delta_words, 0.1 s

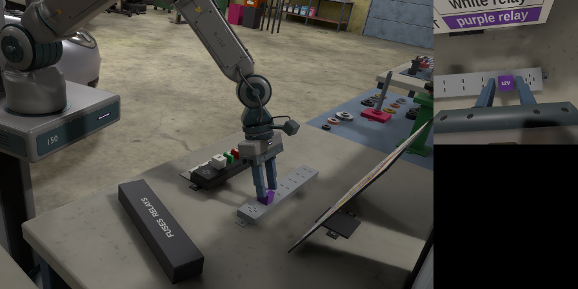R 167 440 697, 27 94 -23, -64 0 -77, 38. Camera 493, 5 44 90, 99 -12 0

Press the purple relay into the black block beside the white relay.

R down 13 tipaway 0
